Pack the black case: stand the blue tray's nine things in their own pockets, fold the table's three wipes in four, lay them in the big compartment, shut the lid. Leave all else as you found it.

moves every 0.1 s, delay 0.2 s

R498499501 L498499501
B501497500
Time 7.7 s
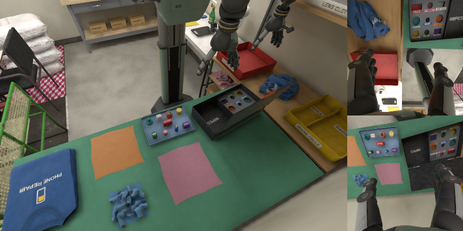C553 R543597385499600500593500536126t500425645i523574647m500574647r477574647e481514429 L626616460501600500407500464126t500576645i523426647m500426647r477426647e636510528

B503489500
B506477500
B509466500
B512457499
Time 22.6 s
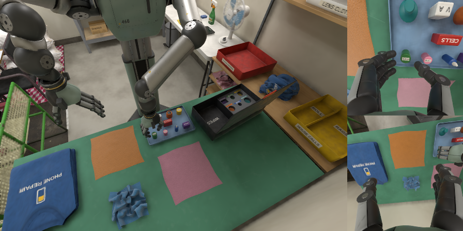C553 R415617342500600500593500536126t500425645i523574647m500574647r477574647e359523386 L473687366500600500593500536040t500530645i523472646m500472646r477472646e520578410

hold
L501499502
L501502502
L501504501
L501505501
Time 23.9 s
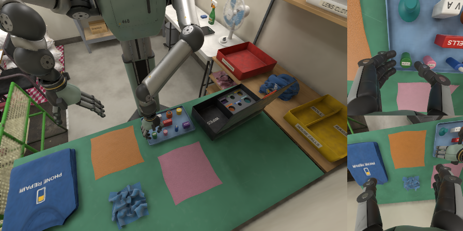C553 R415617342500600500593500536126t500425645i523574647m500574647r477574647e359523386 L474692366500600500593500536040t500530645i523472646m500472646r477472646e519581410

L501504502
hold
hold
hold
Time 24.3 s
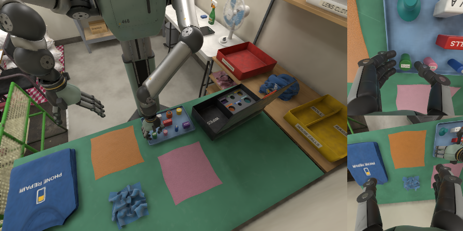C553 R415617342500600500593500536126t500425645i523574647m500574647r477574647e359523386 L474694366500600500593500536040t500530645i523472646m500472646r477472646e518583410

Lt500497500i500503500m500503500r500503500
Lt500496500i500505500m500505500r500505500
hold
Lt500496500i500504500m500504500r500504500
Lt500496500i500504500m500504500r500504500
Lt500496500i500504500m500504500r500504500
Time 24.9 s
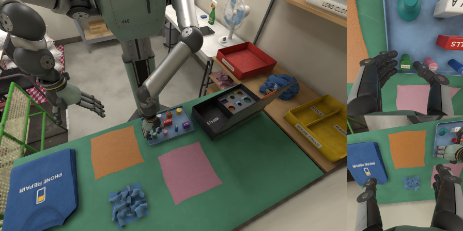C553 R415617342500600500593500536126t500425645i523574647m500574647r477574647e359523386 L474694366500600500593500536033t500526644i523476646m500476646r477476646e518583410

Lt500496500i500504500m500504500r500504500
Lt500496500i500504500m500504500r500504500
Lt500501500i500504500m500499500r500504500
Li500504500m500499500r500504500
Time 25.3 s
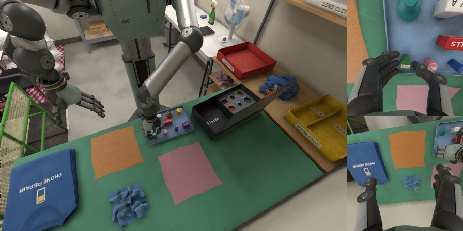C553 R415617342500600500593500536126t500425645i523574647m500574647r477574647e359523386 L474694366500600500593500536026t500523645i523480646m500479646r477480646e518583410

Li500504500r500504500
Li500504500r500504500
Li500504500r500504500
Li500504500r500504500
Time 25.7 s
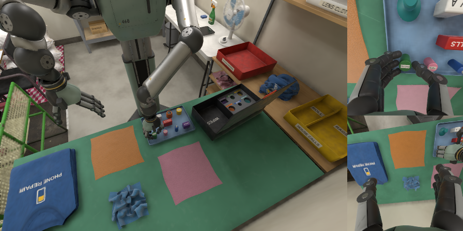C553 R415617342500600500593500536126t500425645i523574647m500574647r477574647e359523386 L474694366500600500593500536028t500524645i523484646m500479647r477484646e518583410

Li500504500r500504500
Li500504500r500504500
Li500505500r500505500
Li500505500r500505500
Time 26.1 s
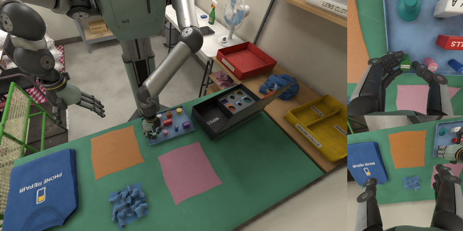C553 R415617342500600500593500536126t500425645i523574647m500574647r477574647e359523386 L474694366500600500593500536028t500524645i523489646m500479647r477489646e518583410

Li500505500r500505500
Lt500497499i500501499m500503499r500501499
Lt500493499i500501499m500505499r500502499
hold
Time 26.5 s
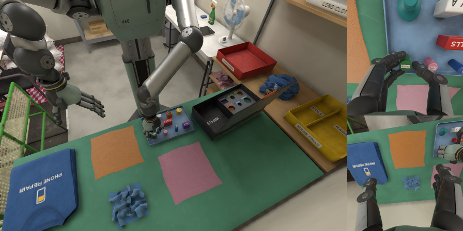C553 R415617342500600500593500536126t500425645i523574647m500574647r477574647e359523386 L474694366500600500593500536028t500524645i523494647m500479647r477494647e518583410

hold
Lt500495499i500501500m500505499r500502499
Lt500494498i500502499m500507498
Lt500493498r500503499
Lt500492497i500503499m500509498r500504499
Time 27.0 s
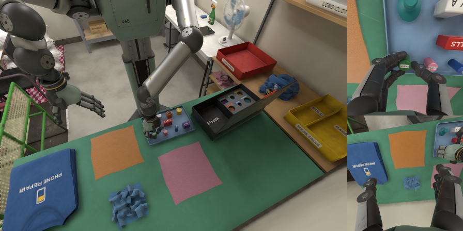C553 R415617342500600500593500536126t500425645i523574647m500574647r477574647e359523386 L474694366500600500593500536025t500521645i523495646m500479647r477495646e518583410

L501492501t500488496i500504499m500511497r500505498
L501482501t500487496i500504499m500512497r500505498
L502471502t500487495i500504498m500513496
L504463503t500487495i500503499m500515495r500504498e510475497
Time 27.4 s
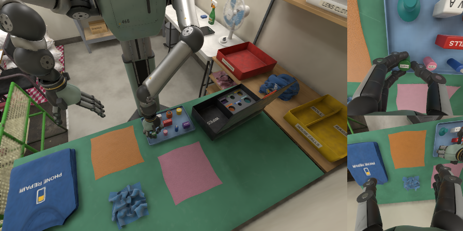C553 R415617342500600500593500536126t500425645i523574647m500574647r477574647e359523386 L474690366500600500593500536023t500519644i523499644m500478647r477497645e519580410

L510463507
L518471511501500500500t500486495i500502500m500517495r500504499
L527479516t500485494i500502499m500518494
L535486521
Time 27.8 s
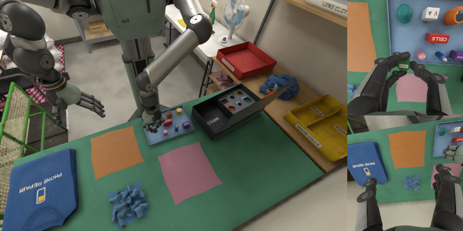C553 R415617342500600501593500536126t500425645i523574647m500574647r477574647e359523386 L477677368500600499593500536023t500518644i523502643m500478647r477499644e525572410

L539490523t500485494i500502499m500520493r500503499
L540491524e539490514
L540491524m500521493e538489517
L539492524e537491519
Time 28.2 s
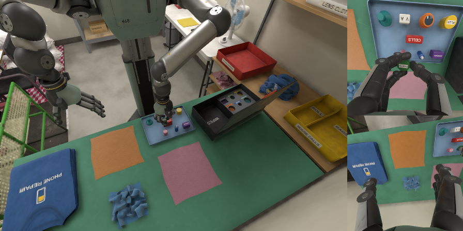C553 R416617342500600501593500536126t500425645i523574647m500574647r477574647e359523386 L491671377500600500593500536023t500518644i523504642m500478648r477500645e542567415

L539492523e536490521
L539493524
L541493523
L542495522m500521492r500501500
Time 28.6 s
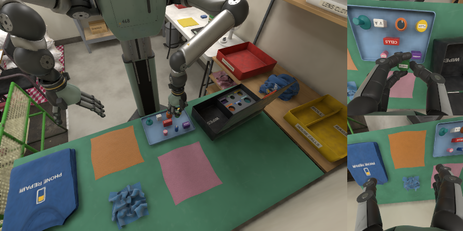C553 R415617342500600501593500536126t500425645i523574647m500574647r477574647e359523386 L508668388500600500593500536022t500517644i523504642m500477648r477500644e558562424

L542497522
L541499521
L541499520e524495530
L542499520e524496533
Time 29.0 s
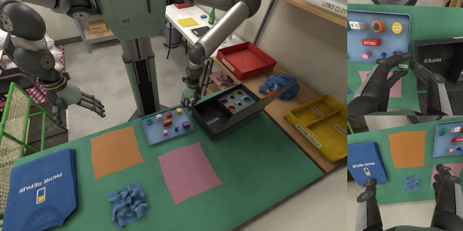C553 R415617342500600500593500536126t500425645i523574647m500574647r477574647e359523386 L526666397500600500593500536022t500517644i523504642m500477648r477500645e573560438

L541499520e522499534
L542500521e521498536
L542499521e517498534
L541499520e515499534
